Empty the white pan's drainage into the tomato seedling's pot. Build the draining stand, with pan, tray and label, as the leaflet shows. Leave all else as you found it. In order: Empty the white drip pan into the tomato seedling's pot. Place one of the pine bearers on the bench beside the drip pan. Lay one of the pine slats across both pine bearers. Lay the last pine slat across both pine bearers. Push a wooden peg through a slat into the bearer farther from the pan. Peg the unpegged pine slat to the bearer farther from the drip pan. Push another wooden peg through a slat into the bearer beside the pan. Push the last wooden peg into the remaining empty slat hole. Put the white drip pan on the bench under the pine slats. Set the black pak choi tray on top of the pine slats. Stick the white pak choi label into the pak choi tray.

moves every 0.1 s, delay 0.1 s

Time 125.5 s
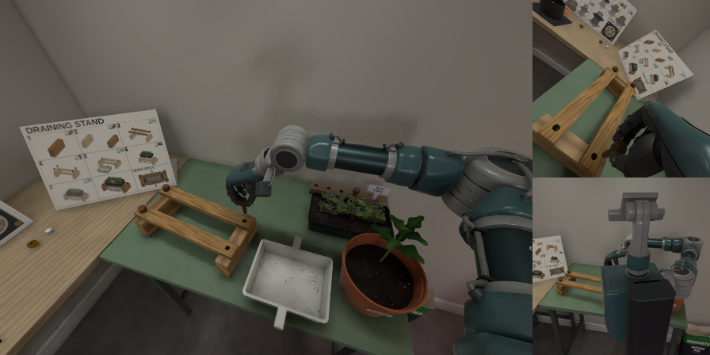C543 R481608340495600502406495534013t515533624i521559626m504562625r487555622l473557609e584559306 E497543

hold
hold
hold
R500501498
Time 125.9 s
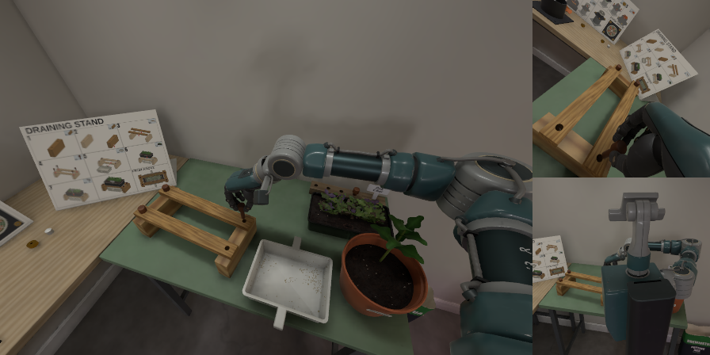C543 R480612339495600501406494533013t515533624i521559626m504562625r487555622l473557609e583561306 E497543

R501502497501500500500
R502504496502500501500
R502504496
R501505497501500501500
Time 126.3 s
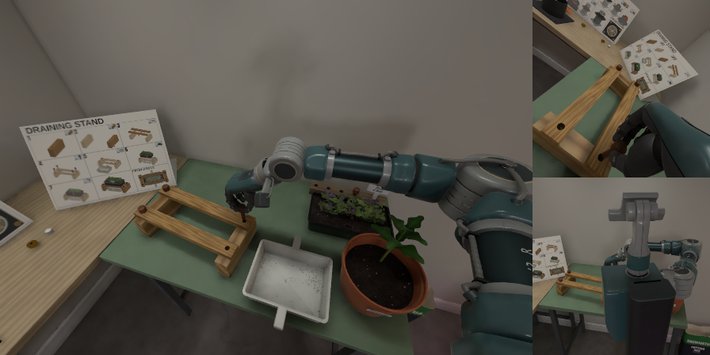C543 R481613339494600503406493533013t515533624i521559626m504562625r487555622l473557609e584561305 E497543

R500505498
R499506499
R499505499
R499505499
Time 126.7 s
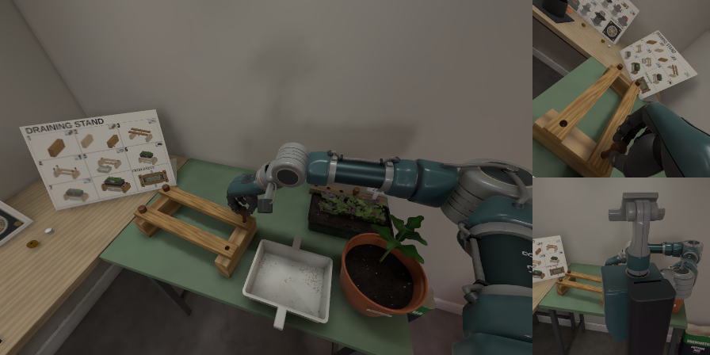C543 R482615338493600504406492533013t515533624i521559626m504562625r487555622l473557609e585563304 E497543

R500505499
R500506499
R500507499t500517495i499489496m500493498
R499508499t501519493i499488495e498500501
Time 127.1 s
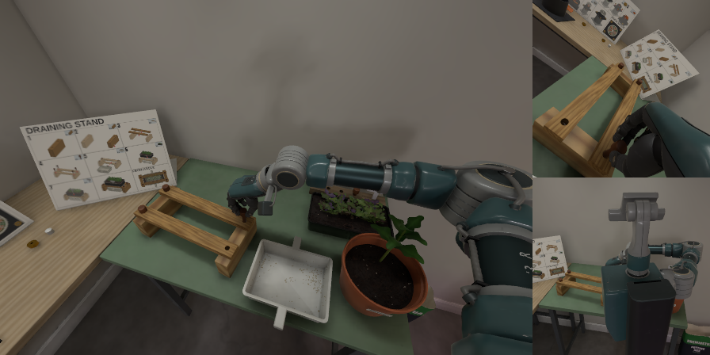C543 R482617339493600504406492533013t515533624i521559626m504562625r487555622l473557609e585564304 E497543

R499508499t501521492i499487495m501492497
R499507499
R500507499m501491496
R500507499
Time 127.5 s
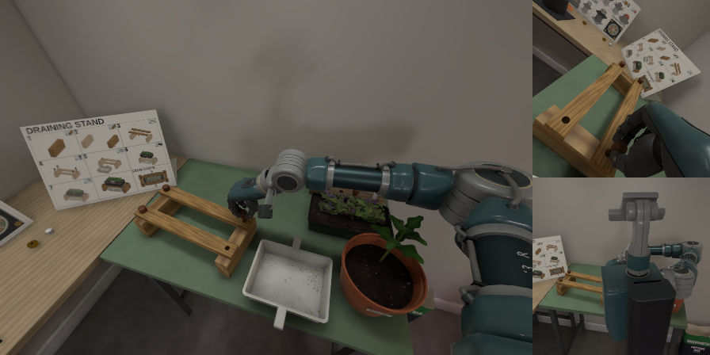C543 R481619339493600504406492533012t515533624i522559625m504562625r487555622l473557609e585564305 E497543

hold
hold
Rt502519493m500492497
R499501499t501509497i499494498m500496499
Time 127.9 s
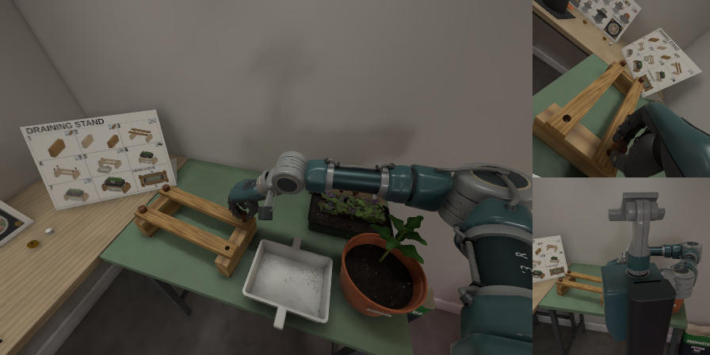C543 R481620339493600504406492533012t515533624i522559625m504562625r487555622l473557609e585565305 E497543

R499500499t500499500i500501500m501500500
R500499499m500501500r500501500l500501500
R500497499t500499500i500502500m500502500r500502500l500502500
R499491499t500499500i500502500m500502500r500503500l500503500
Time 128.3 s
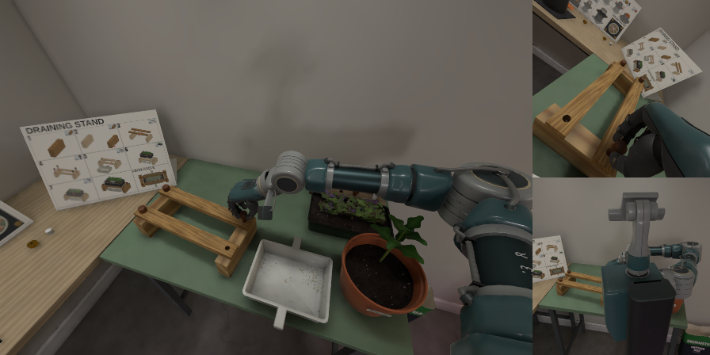C543 R482620339493600504406492533016t515531624i522560626m504563626r487555622l473557609e585565304 E497543

R498486499t500497500i500503500m500503500r500504500l500504500
R492485502t500493500i500508500m500506500r500509500l499511500
R487489505t500494500m500504500r500509500l499511500
R484496506i499505500r500510500l500509500
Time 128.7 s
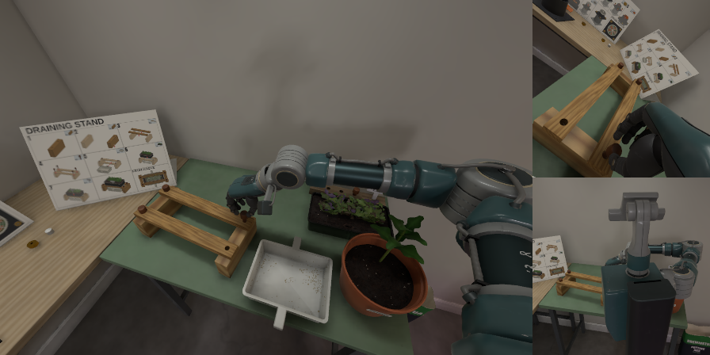C543 R481616339493600504406492533023t515528624i522564626m504567626r487560622l473563609e584563305 E497543

R486502506r500506500
R491503503l500501500
hold
hold
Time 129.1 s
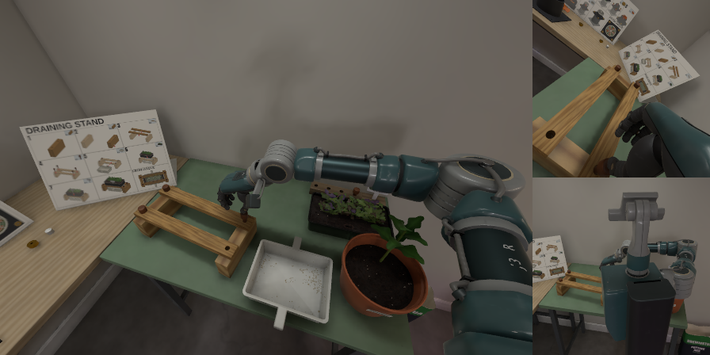C543 R476615341493600503406492533030t515524624i521569626m504569626r487570622l473572609e580563308 E497543

hold
hold
hold
hold
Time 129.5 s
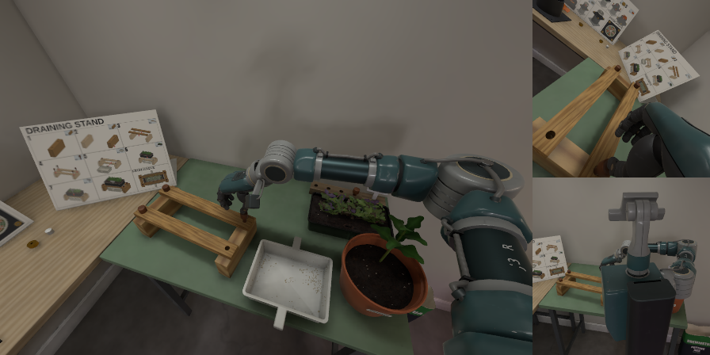C543 R476615341493600504406492533030t515524624i521569626m504569626r487570622l473572609e579563308 E497543

Rt500500501
hold
R499501499
hold
